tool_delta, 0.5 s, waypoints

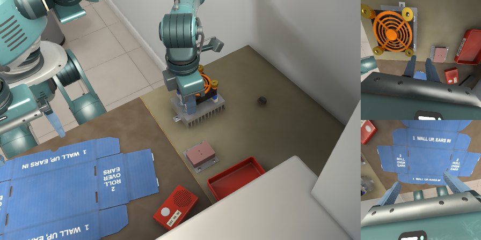R -342 471 330, 0 100 0, -87 0 -49, 110. L -39 561 482, 0 100 -1, 34 -1 -94, 25. Base. Camera 1459, -8 79 61, 99 10 0

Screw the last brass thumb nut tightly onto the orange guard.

R500500500 L499475500500500500500 B500500500
